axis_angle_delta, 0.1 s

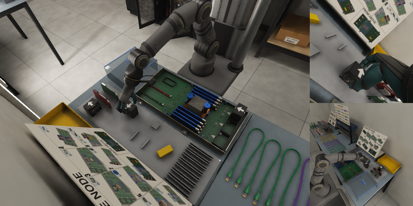R 578 -75 52, 0 0 -100, 100 -5 0, 52, tips 13 7 105, 18 71 105, 3 72 105. Base. Camera 822 309 684, -42 -40 -81, -63 77 -5

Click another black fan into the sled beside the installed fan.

position: 0.0 0.0 -0.1; gripper: 5.1; thumb: 0.0 0.1 0.0; index: 0.0 -0.1 0.0; middle: 0.0 -0.1 0.0
base: 0.0 0.0 0.0
